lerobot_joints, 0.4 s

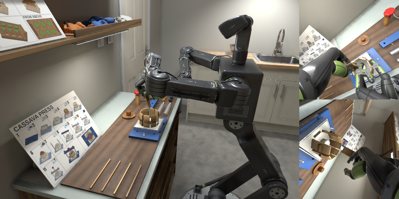R joints 97 36 -111 137 13 -69 22, 458 -52 203, 86 -22 -46, 21 97 -8, 9, tips 15 30 124, 15 65 125, 7 43 73, -10 40 65, -21 39 58. L joints 99 18 -88 95 78 -88 76, 482 2 226, -26 -1 -96, -97 1 26, 0, tips 15 -38 124, 16 -56 125, 6 -45 63, -10 -43 56, -22 -42 51. Torso joints 432. Base. Camera 161 1078 699, 25 -88 -40, -96 -27 0
{"right_j1.pos": 97.4, "right_j2.pos": 36.0, "right_j3.pos": -110.9, "right_j4.pos": 136.7, "right_j5.pos": 12.8, "right_j6.pos": -69.3, "right_j7.pos": 22.1, "right_grip.pos": 10, "right_thumb_x.pos": 15.1, "right_thumb_y.pos": 30.0, "right_thumb_z.pos": 123.7, "right_index_x.pos": 15.5, "right_index_y.pos": 65.0, "right_index_z.pos": 124.9, "right_middle_x.pos": 6.5, "right_middle_y.pos": 43.5, "right_middle_z.pos": 73.3, "right_ring_x.pos": -9.5, "right_ring_y.pos": 40.0, "right_ring_z.pos": 65.2, "right_little_x.pos": -21.3, "right_little_y.pos": 39.3, "right_little_z.pos": 58.5, "left_j1.pos": 98.8, "left_j2.pos": 18.4, "left_j3.pos": -87.7, "left_j4.pos": 94.9, "left_j5.pos": 77.6, "left_j6.pos": -88.2, "left_j7.pos": 76.4, "left_grip.pos": 0, "left_thumb_x.pos": 15.0, "left_thumb_y.pos": -37.7, "left_thumb_z.pos": 124.1, "left_index_x.pos": 16.1, "left_index_y.pos": -55.6, "left_index_z.pos": 125.5, "left_middle_x.pos": 6.5, "left_middle_y.pos": -44.9, "left_middle_z.pos": 63.1, "left_ring_x.pos": -10.4, "left_ring_y.pos": -43.3, "left_ring_z.pos": 55.6, "left_little_x.pos": -22.0, "left_little_y.pos": -41.8, "left_little_z.pos": 50.9, "t1.pos": 431.7, "forward.pos": 0.0, "left.pos": 0.0, "turn_left.pos": 0.0}

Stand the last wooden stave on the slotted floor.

{"right_j1.pos": 106.1, "right_j2.pos": 52.9, "right_j3.pos": -108.1, "right_j4.pos": 128.5, "right_j5.pos": 51.8, "right_j6.pos": -52.2, "right_j7.pos": 11.3, "right_grip.pos": 13, "right_thumb_x.pos": 15.0, "right_thumb_y.pos": 27.0, "right_thumb_z.pos": 124.3, "right_index_x.pos": 14.4, "right_index_y.pos": 66.4, "right_index_z.pos": 125.1, "right_middle_x.pos": 6.5, "right_middle_y.pos": 43.5, "right_middle_z.pos": 74.6, "right_ring_x.pos": -9.5, "right_ring_y.pos": 40.0, "right_ring_z.pos": 66.7, "right_little_x.pos": -20.9, "right_little_y.pos": 39.2, "right_little_z.pos": 60.2, "left_j1.pos": 99.4, "left_j2.pos": 27.2, "left_j3.pos": -87.6, "left_j4.pos": 124.6, "left_j5.pos": 61.4, "left_j6.pos": -88.3, "left_j7.pos": 100.1, "left_grip.pos": 0, "left_thumb_x.pos": 16.2, "left_thumb_y.pos": -48.9, "left_thumb_z.pos": 119.8, "left_index_x.pos": 18.0, "left_index_y.pos": -43.8, "left_index_z.pos": 121.0, "left_middle_x.pos": 6.5, "left_middle_y.pos": -44.9, "left_middle_z.pos": 62.9, "left_ring_x.pos": -10.6, "left_ring_y.pos": -43.7, "left_ring_z.pos": 55.3, "left_little_x.pos": -21.3, "left_little_y.pos": -41.1, "left_little_z.pos": 51.0, "t1.pos": 432.5, "forward.pos": 0.0, "left.pos": -0.1, "turn_left.pos": 0.0}
